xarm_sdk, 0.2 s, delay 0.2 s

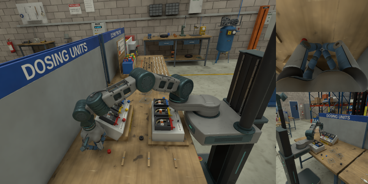R 684 165 34, -1 -18 -98, 64 -76 12, 11, tips 0 -14 157, 15 0 157, 0 15 157, -15 0 157. Base. Camera 447 685 612, 2 -89 -46, -100 1 -5
arm.set_servo_cartesian([684.5, 165.5, 33.6, 172.8, 7.1, 39.6])
arm.set_gripper_position(57)
arm.move_thumb(0.0, -14.5, 156.8)
arm.move_index(15.3, 0.0, 157.1)
arm.move_middle(0.0, 15.2, 157.2)
arm.move_ring(-14.6, 0.0, 157.0)
base.move(0.0, 0.0, 0.0)

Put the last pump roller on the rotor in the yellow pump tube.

arm.set_servo_cartesian([634.9, 180.1, 74.5, 174.5, 6.5, 52.5])
arm.set_gripper_position(0)
arm.move_thumb(0.0, -7.1, 152.7)
arm.move_index(3.6, 0.0, 151.3)
arm.move_middle(0.0, 2.6, 150.7)
arm.move_ring(-3.3, 0.0, 150.7)
base.move(0.1, 0.0, 0.0)
